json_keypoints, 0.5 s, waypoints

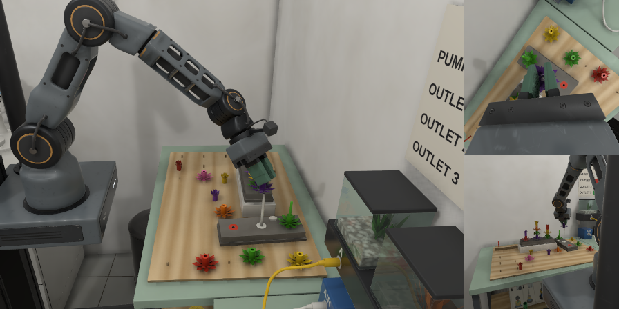R 578 -122 177, 45 -46 -76, -71 -70 0, 13. Base. Camera 386 -848 613, 14 88 -45, 99 -14 3
{"arm": {"points": [523.8, -66.4, 268.3, 590.0, -109.9, 176.7, 566.4, -133.2, 176.6]}, "base": [0.0, 0.0, 0.000]}

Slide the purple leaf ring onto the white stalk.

{"arm": {"points": [528.7, -71.9, 257.3, 590.4, -120.1, 165.9, 576.1, -134.2, 165.9]}}
